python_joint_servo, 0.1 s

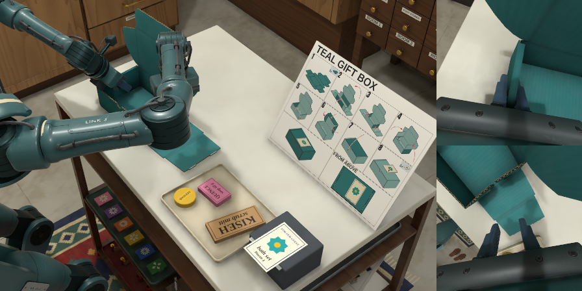R joints 98 42 -102 94 95 -83 -16, 493 -202 115, 0 0 -100, 92 -39 0, 36. L joints 78 28 -100 103 40 -72 86, 530 76 27, 58 -1 -82, -2 -100 0, 9. Torso joints 353. Base. Camera -211 -1088 1108, 49 52 -70, 72 -70 -1
right.servo_j([1.704, 0.729, -1.774, 1.637, 1.666, -1.455, -0.277])
right.gripper.move(0.036)
left.servo_j([1.361, 0.492, -1.742, 1.790, 0.696, -1.249, 1.494])
left.gripper.move(0.009)
torso.move(0.353)
base.move(0.000, 0.000, 0.000)

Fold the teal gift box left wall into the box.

right.servo_j([1.704, 0.828, -1.789, 1.634, 1.657, -1.449, -0.003])
right.gripper.move(0.000)
left.servo_j([1.345, 0.484, -1.750, 1.770, 0.680, -1.235, 1.503])
left.gripper.move(0.007)
